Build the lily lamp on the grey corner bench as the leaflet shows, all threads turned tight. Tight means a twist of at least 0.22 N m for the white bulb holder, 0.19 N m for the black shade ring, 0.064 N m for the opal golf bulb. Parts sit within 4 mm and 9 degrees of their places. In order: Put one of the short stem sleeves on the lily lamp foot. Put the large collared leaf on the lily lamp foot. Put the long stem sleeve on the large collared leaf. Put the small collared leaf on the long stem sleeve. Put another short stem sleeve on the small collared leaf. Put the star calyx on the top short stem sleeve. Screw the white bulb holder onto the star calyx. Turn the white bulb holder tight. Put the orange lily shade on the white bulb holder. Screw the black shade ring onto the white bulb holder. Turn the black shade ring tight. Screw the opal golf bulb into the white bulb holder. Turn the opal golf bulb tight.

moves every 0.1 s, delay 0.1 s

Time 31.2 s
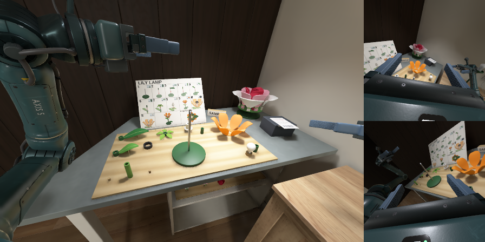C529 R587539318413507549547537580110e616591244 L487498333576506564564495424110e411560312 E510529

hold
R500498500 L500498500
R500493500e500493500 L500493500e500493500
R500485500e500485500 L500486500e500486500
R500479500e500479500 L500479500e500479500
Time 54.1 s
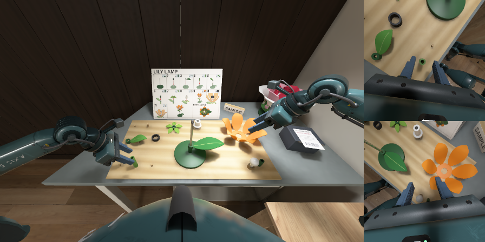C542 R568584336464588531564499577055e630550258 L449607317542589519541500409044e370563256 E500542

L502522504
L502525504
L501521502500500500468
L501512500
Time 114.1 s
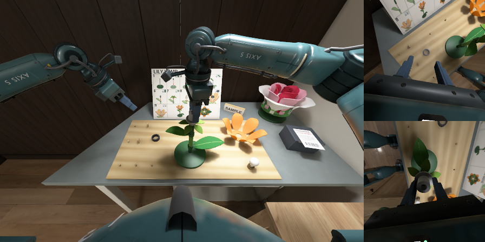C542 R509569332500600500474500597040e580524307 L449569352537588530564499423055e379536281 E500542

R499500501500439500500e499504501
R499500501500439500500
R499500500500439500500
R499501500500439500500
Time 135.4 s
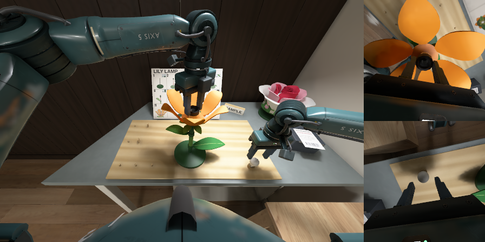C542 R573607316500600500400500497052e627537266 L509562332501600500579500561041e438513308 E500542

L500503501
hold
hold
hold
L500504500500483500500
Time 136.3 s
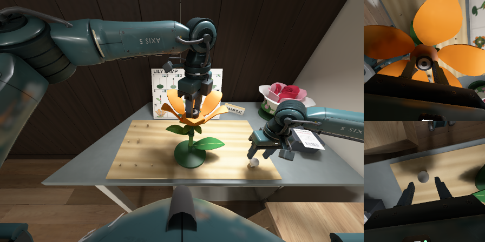C542 R573607316500600500400500497052e627537266 L509565332501600500551499586041e438513307 E500542

L500507500499493499500
L500504500500513500500
L500504500500529500500
L500504500500545500500
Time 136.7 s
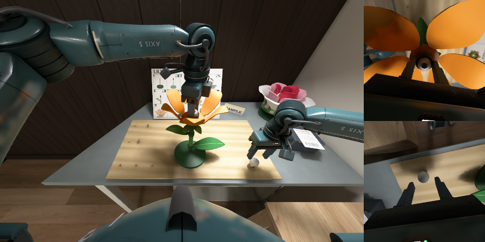C542 R573607316500600500400500497052e627537267 L509567332501600500538499593041e437513308 E500542

L500504500500557500500
L500504500500562500500
L499504500500562500500
L499504500500562500500
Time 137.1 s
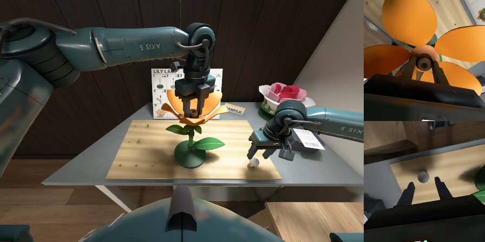C542 R573607316500600500400500497052e627537266 L509567332501600500594499533041e437517309 E500542

L499504500500563500500
L499504500500563500500
L499504500500562500500
L499504500500562501500
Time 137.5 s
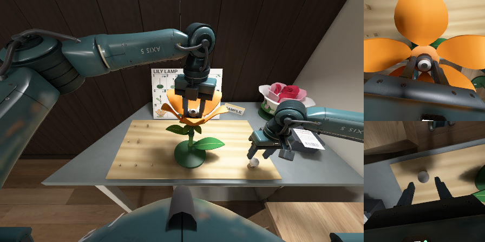C542 R572607316500600500400500497052e627537266 L509567332501600500591499457041e437520310 E500542

L499503500500563501500
L499503501500563501500
L499503501500563501500
L499503501500563501500
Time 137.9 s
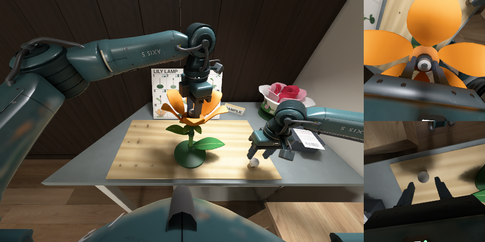C542 R572607316500600500400500497052e627537266 L509567332500600500514500401041e437524311 E500542

L500503501500563501500
L500503501500562501500
L500503501500563500500
L500503501500563500500
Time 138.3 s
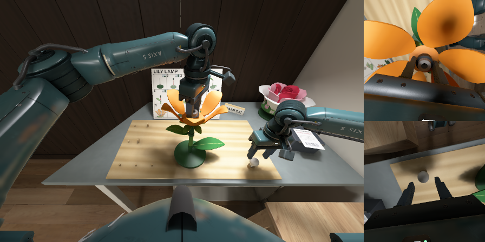C542 R573607316500600500400500497052e627537266 L509567332500600500440501420041e438526311 E500542

L500503501500562500500
L500503501500562500500
L500502501500561500500
L500502501500553500500
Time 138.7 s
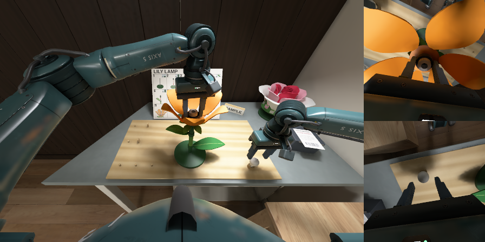C542 R573607316500600500400500497052e627537266 L509567332501600501400501506041e438528312 E500542

L500502500501541500500
L500502500501524500500
hold
hold
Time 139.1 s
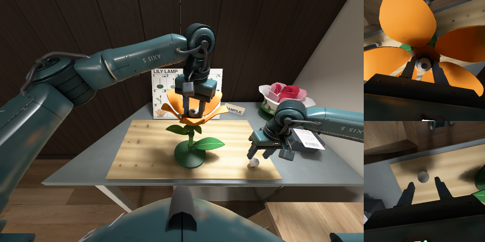C542 R573607316500600500400500497052e627537266 L509567332501600501414501552041e438529312 E500542

hold
L500502500500501500510
hold
L500501500
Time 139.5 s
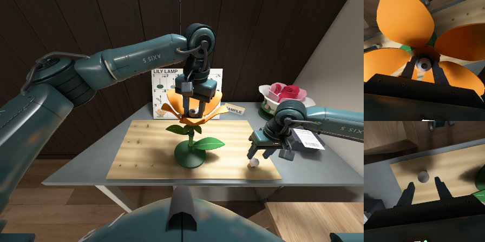C542 R573607316500600500400500497052e627537266 L509568332501600501415501552046e438529312 E500542

hold
hold
hold
L500500501500484500500
L500500501500467500500
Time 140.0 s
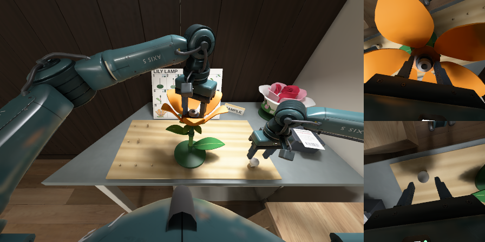C542 R573607316500600500400500497052e627537266 L509568332501600501414501551051e438529312 E500542

L500500500500452500500
L500500500500444500500
L500500500500440500500e501492499
L499500501500439500500
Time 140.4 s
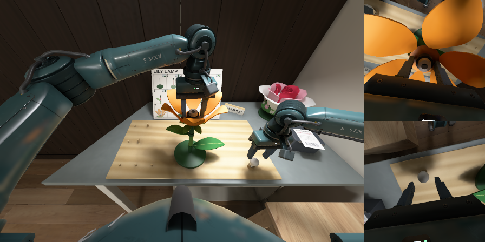C542 R573607316500600500400500497052e627537266 L509568332501600501402501482051e438528312 E500542

L499499500500439500500
L499500500500438500500
L499500500500439500500
L499500499500438500500
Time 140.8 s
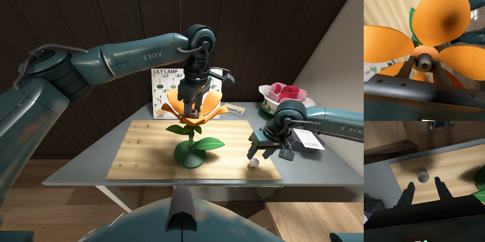C542 R573608316500600500400500497052e627537266 L509568332500600500462500408051e438525311 E500542

L499500499500439500500
L500500499500439500500
L501500499500439500500
L501500499501438500500
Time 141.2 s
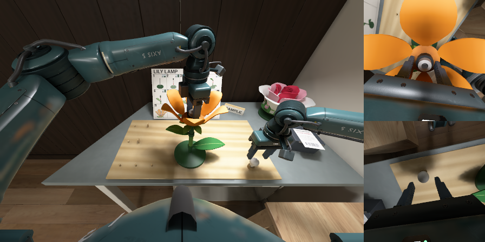C542 R573608316500600500400500497052e627537266 L508568332500600499537499407051e437524311 E500542

L500500499501438500500
L501500499500441500500e499490497
L501500500500448500500
L501500500500458500500
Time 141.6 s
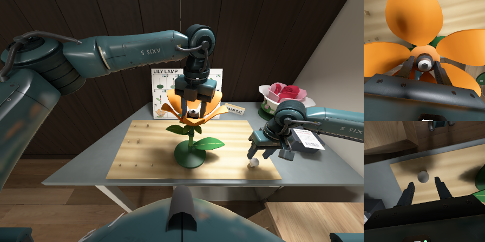C542 R573607316500600500400500497052e627537266 L509568332500600499597499476051e437519310 E500542

L500500500500476500500
hold
L500500500500499500500
hold
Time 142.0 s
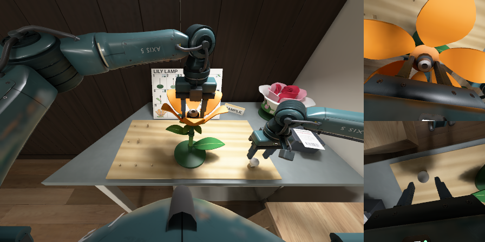C542 R573607316500600500400500497052e627537266 L509568332501600499600499498051e437518309 E500542

hold
L501500499
L501500499500500500482
hold
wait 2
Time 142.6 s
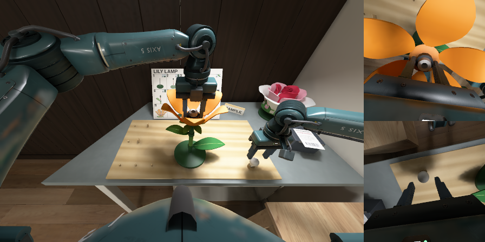C542 R573607316500600500400500497052e627537266 L509568332501600499600499498042e437518309 E500542

L500500500500502500500
L500500500501511500500
L500500500501523499500
L500500500501539499500
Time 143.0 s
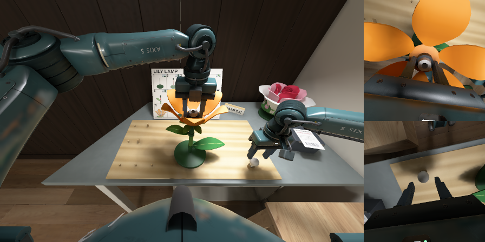C542 R573607316500600500400500497052e627537266 L509568332501600500599499487041e437519309 E500542

L500500500500552500500
L500500501500558500500
L500500501500559500500
L500500501500560500500
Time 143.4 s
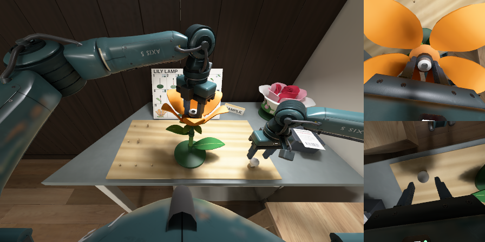C542 R573607316500600500400500497052e627537266 L509568332501600500556500417041e437522310 E500542

L500500501500560500500
L500500501500560500500
L501500501500557500500
L501500501500543500500
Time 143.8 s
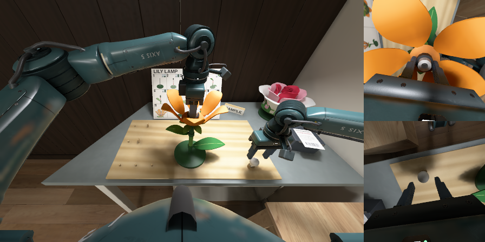C542 R573607316500600500400500497052e627537266 L508568332501600500474500403041e437525311 E500542

L501500500500529500500
L501500500500522500500
L501500500500520500500
L501500500500519500500
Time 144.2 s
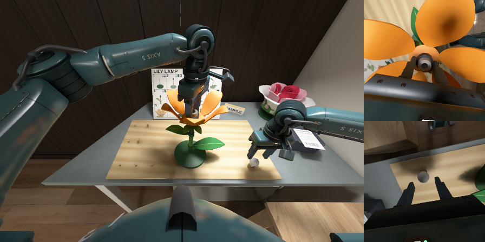C542 R573607316500600500400500497052e627537266 L509568332501600500441501419041e437526311 E500542

L501500500500520500500
L501500500500520500500
L501500500500519500500
L501500500500519500500
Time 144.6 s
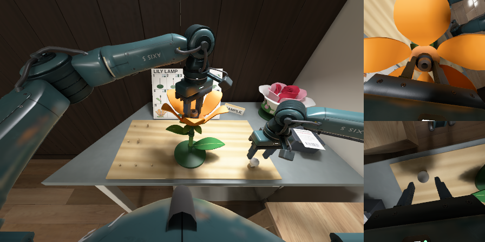C542 R573607316500600500400500497052e627537266 L509568332501600500423501436041e437527311 E500542

L501500500500520500500
L501500500500520500500
L501500500500520500500
L501500500500519501500
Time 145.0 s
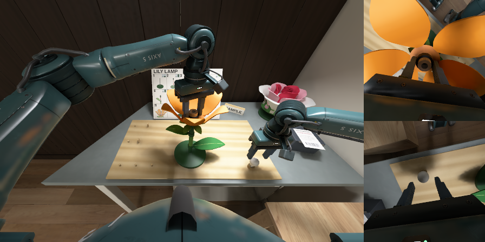C542 R573607316500600500400500497052e627537266 L509568333501600500407501464041e438527311 E500542

L501500500500519501500
L501500500500519500500
L501500500500520500500
L501500500500520501500
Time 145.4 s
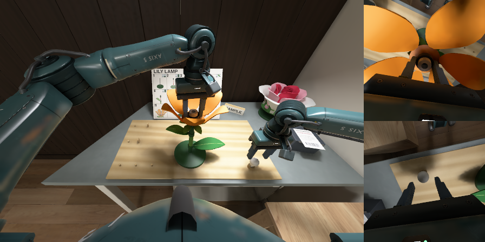C542 R573607316500600500400500497052e627537266 L509568333501600500401501488041e438528312 E500542

L501500500500522501500
L501500500500535501500
L501500500500548501500
L501500500500545501500
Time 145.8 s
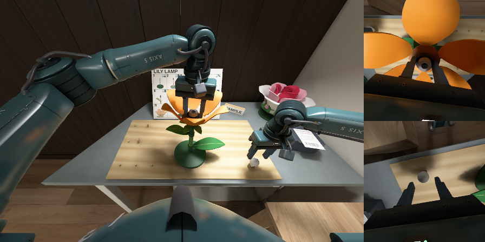C542 R573607316500600500400500497052e627537266 L509568333501600500409501541041e438529312 E500542

L501500500500532501500
L501500500500517501500
hold
hold
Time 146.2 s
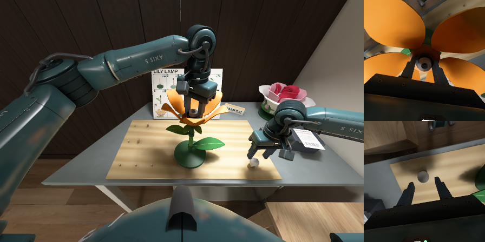C542 R573607316500600500400500497052e627537266 L509568333501600500425501566041e439529312 E500542

hold
L500500500501499500510
L500501500501497500500
L500501500500484501500
L499500501500468501500
